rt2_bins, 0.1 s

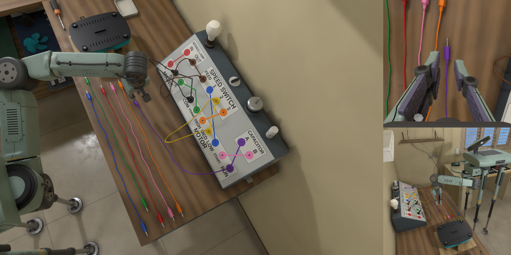R 657 226 105, -3 23 -97, 99 13 0, 21. Base. Camera 531 -303 1008, 26 31 -91, 88 -46 10

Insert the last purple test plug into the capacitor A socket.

0 128 129 121 128 128 128 210 128 128 128
